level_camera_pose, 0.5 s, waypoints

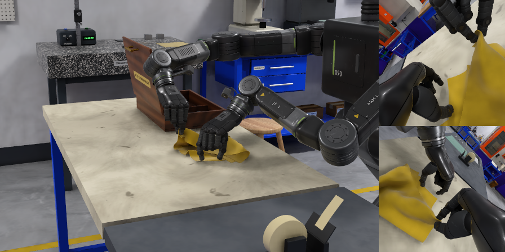R -28 465 1530, 5 99 -9, 46 -11 -88, 0, tips 15 36 125, 17 51 125, 6 44 67, -10 41 60, -21 41 54. L 63 516 1445, -12 99 -7, 85 14 51, 29, tips 15 -16 125, 15 -77 125, 6 -44 75, -10 -40 66, -21 -39 60. Base. Camera 535, 0 28 96, 100 0 0
R493616633505599491546489412000t500500500i500500500m500500500r500500500l500500500 L516629611488599493585514551029t500500500i500500500m500500500r500500500l500500500 B500500500

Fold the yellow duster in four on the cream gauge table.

Rt501507498i501492497l501500500 L514628614499600499594501534033t500502500i500498500
